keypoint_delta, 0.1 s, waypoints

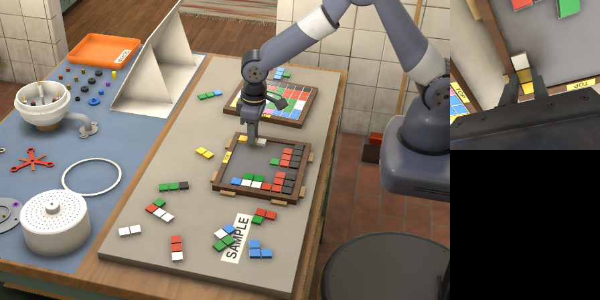R 79 979 1348, 0 100 0, -26 0 -97, 25. Base. Camera 1035, 0 61 80, 100 0 0

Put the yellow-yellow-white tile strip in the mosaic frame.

R500501500501499505496499494 B500500500
